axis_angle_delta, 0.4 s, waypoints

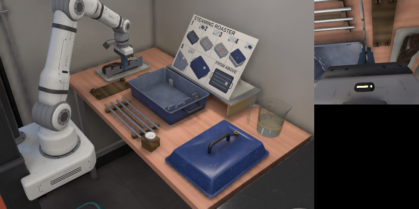R 524 226 1017, 1 1 -100, 0 100 1, 4. Base. Camera -194 -1014 1781, 49 66 -57, 80 -60 -2

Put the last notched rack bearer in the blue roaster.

position: 9.0 -9.6 0.4; rotation: -0.06 1.00 -0.02 0.8; gripper: 0.0
base: 0.0 0.0 0.0
